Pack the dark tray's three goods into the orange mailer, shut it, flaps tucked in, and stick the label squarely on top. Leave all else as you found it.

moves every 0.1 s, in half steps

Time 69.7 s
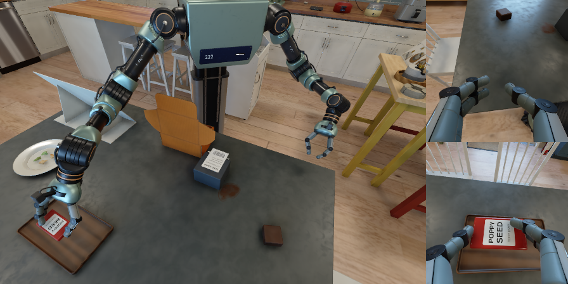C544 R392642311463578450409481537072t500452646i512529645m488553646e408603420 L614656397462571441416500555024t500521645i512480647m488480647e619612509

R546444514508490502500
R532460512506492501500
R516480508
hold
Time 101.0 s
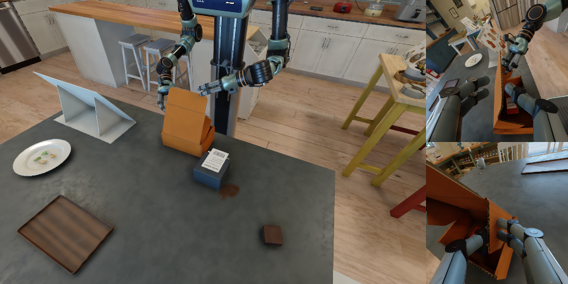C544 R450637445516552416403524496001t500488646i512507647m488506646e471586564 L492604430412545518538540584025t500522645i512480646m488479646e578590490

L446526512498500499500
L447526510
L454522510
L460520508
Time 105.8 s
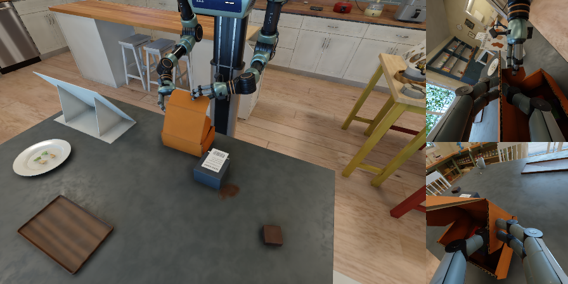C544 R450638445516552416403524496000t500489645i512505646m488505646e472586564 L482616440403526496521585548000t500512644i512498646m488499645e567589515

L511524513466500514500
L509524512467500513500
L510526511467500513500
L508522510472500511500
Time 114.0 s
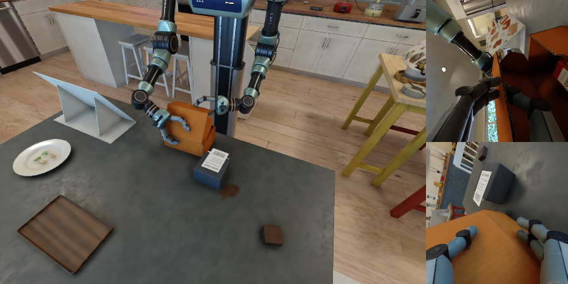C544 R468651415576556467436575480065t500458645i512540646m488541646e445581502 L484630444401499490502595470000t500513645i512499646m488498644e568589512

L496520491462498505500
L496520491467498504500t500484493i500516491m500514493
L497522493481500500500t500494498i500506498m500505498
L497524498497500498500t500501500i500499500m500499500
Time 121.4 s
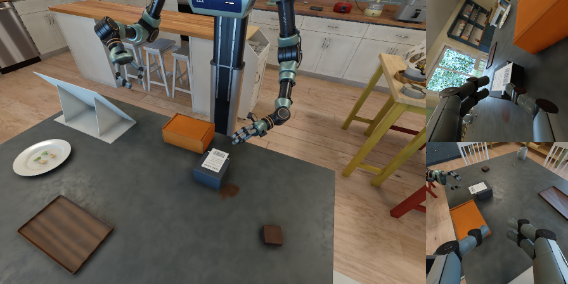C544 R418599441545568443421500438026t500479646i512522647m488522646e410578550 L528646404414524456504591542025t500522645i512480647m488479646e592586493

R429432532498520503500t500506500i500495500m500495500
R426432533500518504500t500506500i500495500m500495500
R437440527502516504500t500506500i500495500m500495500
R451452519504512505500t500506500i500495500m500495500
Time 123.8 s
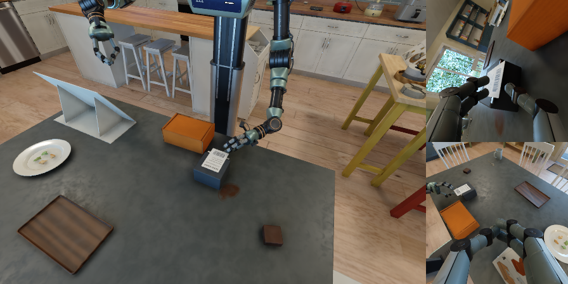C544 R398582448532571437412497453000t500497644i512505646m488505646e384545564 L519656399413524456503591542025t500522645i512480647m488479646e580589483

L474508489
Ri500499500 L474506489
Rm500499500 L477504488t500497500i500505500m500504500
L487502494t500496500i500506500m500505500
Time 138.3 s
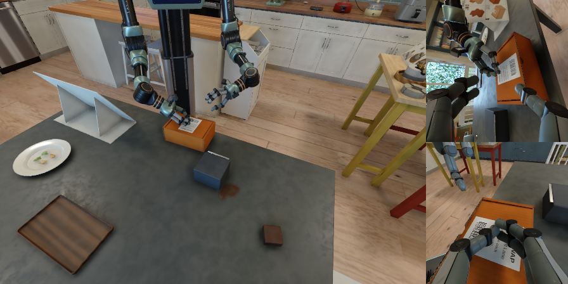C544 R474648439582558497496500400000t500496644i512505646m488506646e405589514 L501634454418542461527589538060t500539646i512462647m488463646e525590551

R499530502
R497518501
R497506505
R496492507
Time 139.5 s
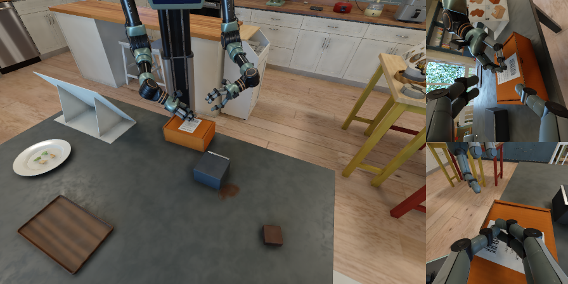C544 R478647448582558497496500400000t500496645i512505646m488506646e407590522 L501634455418542461527589538060t500539646i512462647m488463646e525589551

R499530502
R497516501
R498504503
R497484505
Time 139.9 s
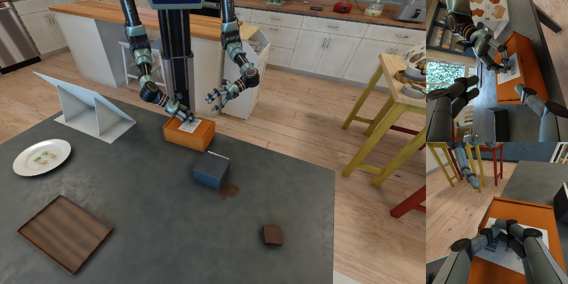C544 R478650448582557497496500400000t500496645i512505646m488505646e407590521 L501634454418542461527589538060t500539646i512462647m488463646e525589550

R496462502t500501499
R491438499t500492501i500507501m500507501
R481428500t500476502i500521501m500521501
R463418499t500471502i500530501m500530501
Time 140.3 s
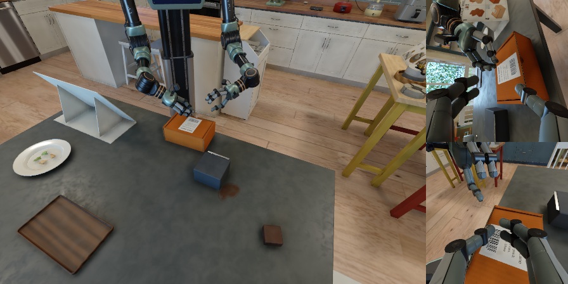C544 R476640447582558497496500400006t500488646i512511647m488512647e406591525 L501634454418542461527589538060t500539646i512462647m488463646e525589550

R452418499t500472500i500527500m500526500
R456432499
R468450499
R484472500
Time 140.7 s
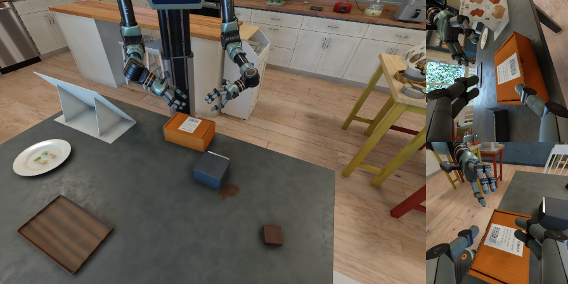C544 R467625447581558497496500400060t500461646i512538647m488537647e399591526 L501634454418542461527589538060t500539646i512462647m488463646e525589550

hold
hold
hold
Rt500501500
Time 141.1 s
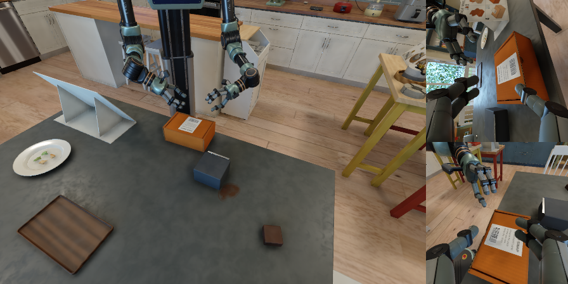C544 R467624447582558497496500400061t500460646i512538647m488538647e398591526 L501634454418542461527589538060t500539646i512462647m488463646e525589550

hold
hold
hold
hold
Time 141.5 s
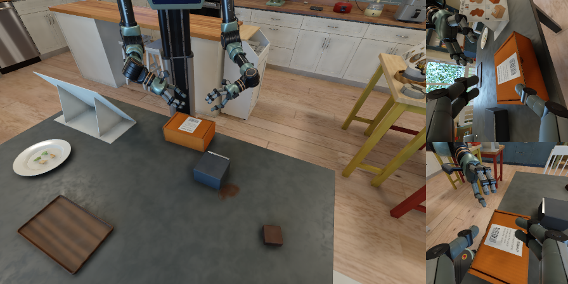C544 R467624447582558497496500400060t500461646i512538647m488538647e398591526 L501634454418542461527589538060t500539646i512462647m488463646e525589550

hold
hold
hold
hold
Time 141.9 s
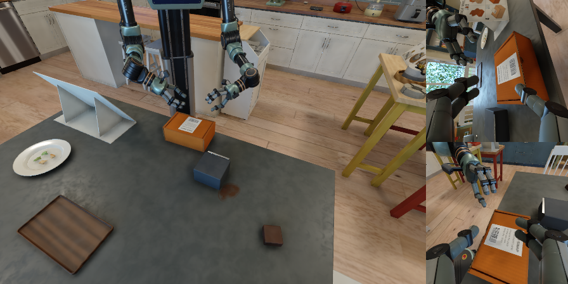C544 R467624447582558497496500400060t500461646i512538647m488538647e398591526 L501634454418542461527589538060t500539646i512462647m488463646e525589550

done
